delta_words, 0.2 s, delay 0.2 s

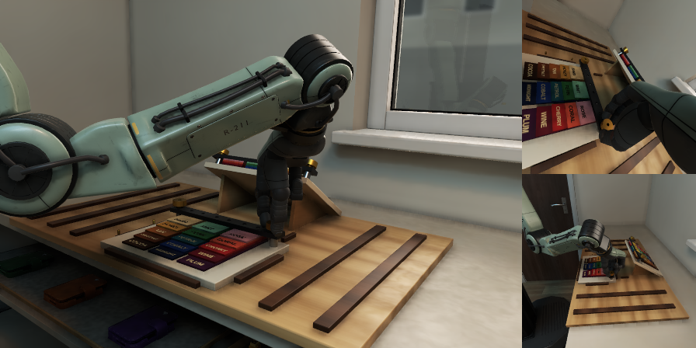R 27 207 660, -1 100 0, -17 0 99, 20, tips 20 36 148, 30 75 150, 8 76 150, -13 48 79. Camera 277, 0 20 98, 100 -3 0

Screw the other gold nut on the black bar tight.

R right 0 tipaway 0 close 19t503531488i498486495m499485493r500500498
